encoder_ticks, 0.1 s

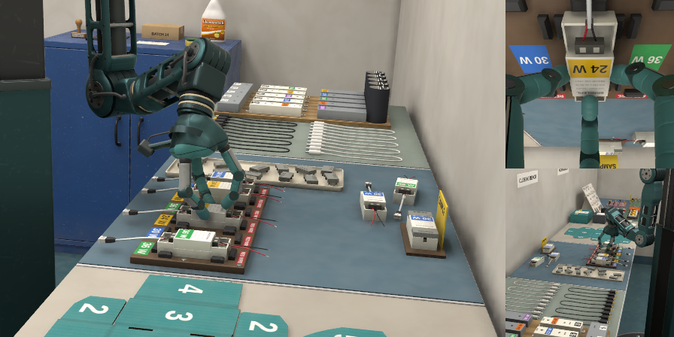R joints 72 -4 122 -31 -100 -99, 151 -317 48, 23 -19 -96, 91 40 14, 35, tips 0 -30 152, 26 15 152, -15 9 148. Torso joints 714. Base. Camera -401 -1351 462, 49 82 -28, 86 -50 5
2863,2004,3437,1693,911,919,35,0,-30,152,26,15,152,-15,9,148,714,0,0,2048

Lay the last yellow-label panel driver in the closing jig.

2863,2004,3436,1693,912,919,40,0,-33,152,29,17,152,-18,10,149,714,0,0,2048
